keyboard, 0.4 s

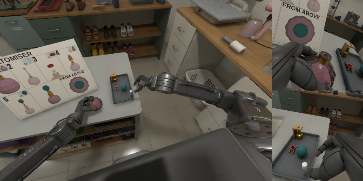R -4 465 346, -56 83 -5, -9 0 100, 18, tips 13 17 104, 13 59 105, 5 37 62, -9 34 55, -18 33 50. L -222 521 284, 69 47 55, 62 0 -78, 67, tips 13 1 105, 17 -76 106, 3 -81 105, -11 -79 102, -23 -76 91. Base. Camera 568, 0 82 57, 100 0 0

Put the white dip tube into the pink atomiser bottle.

R> a18 f25 s2 thumb -1 -7 1 index -1 10 2 middle 0 0 1 ring 0 -1 0 L> a1 f10 w1 x15
